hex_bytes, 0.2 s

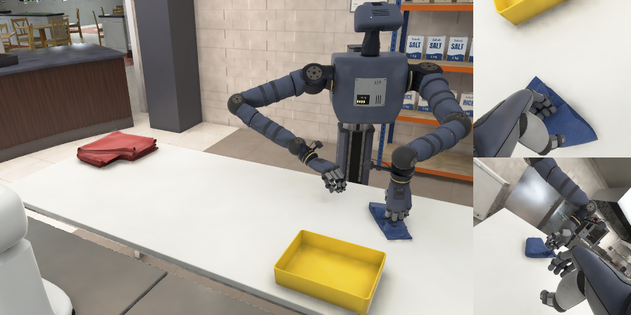R 348 726 1321, 31 88 -35, 58 -47 -66, 38, tips 15 20 124, 21 73 126, 4 73 125, -13 74 122, -28 76 109. L 488 725 1176, 13 72 69, 13 -70 70, 43, tips 15 -18 125, 21 -75 126, 3 -77 126, -14 -76 123, -28 -79 110. Base. Camera 783, -1 41 91, 100 4 0

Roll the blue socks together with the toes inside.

8008008008008008009A18008008008008008008008008008008008008008008008058217C18DB7F07F16FB7FB7D48058047FD80A8008008008037CC7F78037F07FA800800800
